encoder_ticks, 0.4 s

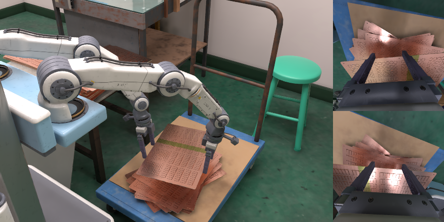R joints 32 96 46 6 42 -140, 725 -443 304, -2 9 -100, -97 -24 0, 80. L joints -42 92 58 11 24 -44, 660 -182 298, 3 -13 -99, 97 24 0, 80. Torso joints 424. Camera -215 -891 1284, 67 47 -57, 57 -82 0
2410,3140,2573,2111,2523,456,80,1570,3098,2710,2173,2316,1549,80,424

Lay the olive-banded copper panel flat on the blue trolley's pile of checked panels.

2409,3140,2579,2125,2530,448,80,1568,3093,2709,2191,2307,1528,80,378
